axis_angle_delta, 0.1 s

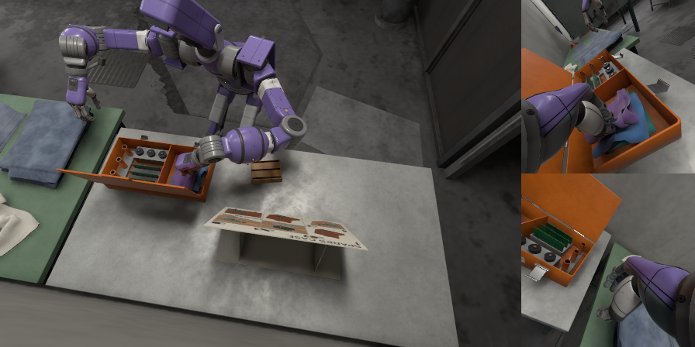R 501 -289 153, 0 0 -100, 98 18 0, 40, tips 15 19 125, 24 75 126, 6 74 125, -10 41 66. L 536 135 65, 1 0 -100, -27 96 0, 0, tips 14 -38 125, 24 -50 126, 7 -51 126, -10 -43 56. Base. Camera 869 546 955, -42 -18 -89, -40 92 1

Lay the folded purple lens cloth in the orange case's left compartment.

right gripper: 4.0; thumb: 0.0 0.0 0.0; index: 0.0 0.0 0.0; middle: 0.0 0.0 0.0; ring: 0.0 0.0 0.0
left position: -0.1 0.3 -0.2; gripper: 0.0; thumb: 0.5 -3.8 -1.9; index: -0.6 1.7 -0.9; middle: -0.3 1.8 -1.1; ring: 0.0 0.1 0.0
base: 0.0 0.0 0.0
